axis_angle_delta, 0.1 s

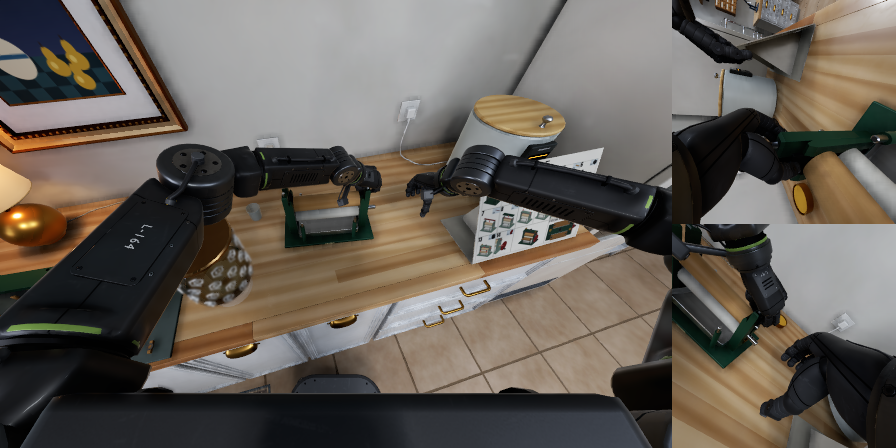R 534 -212 229, 0 1 -100, 97 24 0, 60, tips 12 3 105, 17 76 105, 3 76 106, -11 76 102, -22 75 92. L 649 -94 171, 53 6 -85, -10 100 2, 22, tips 13 -22 105, 20 -57 105, 5 -56 105, -8 -36 47, -19 -35 43. Base. Head 0 52. Camera 131 -2 658, 61 0 -79, 0 -100 0

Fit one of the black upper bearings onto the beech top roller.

right position: 0.0 0.0 0.0; gripper: 6.0; thumb: 0.0 0.0 0.0; index: 0.0 0.0 0.0; middle: 0.0 0.1 0.0; ring: 0.0 0.0 0.0; little: -0.1 0.3 -0.1
left position: 0.0 0.0 -0.8; rotation: -0.49 -0.86 0.13 0.1; gripper: 0.7; thumb: 0.1 -1.5 -0.4; index: -0.2 0.7 -0.1; middle: 0.0 0.9 -0.3; ring: 0.0 0.0 0.0; little: 0.0 0.0 0.0
base: 0.0 0.0 0.0
